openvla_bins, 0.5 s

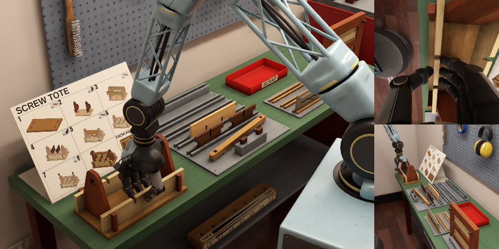R -120 187 1556, -4 82 57, -71 -42 56, 11, tips 0 -20 175, 30 15 178, 0 15 178, -30 15 178. Camera 1043, 0 -84 -54

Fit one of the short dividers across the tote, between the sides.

128 89 104 128 128 128 43 128 125 128 128 132 128 128 132 128 128 132 128
